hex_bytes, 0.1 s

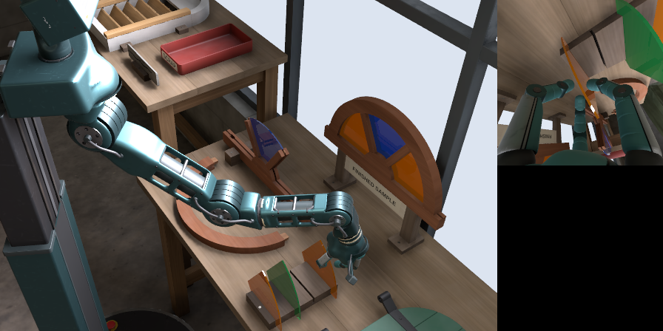R 206 1202 960, -22 92 32, -85 -34 40, 24, tips 0 -20 152, 18 10 153, -17 10 153. Base. Camera 1329, 0 67 74, 100 1 0

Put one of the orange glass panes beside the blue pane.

805807854800800800E578008228007EA7F38018267EA802800800800
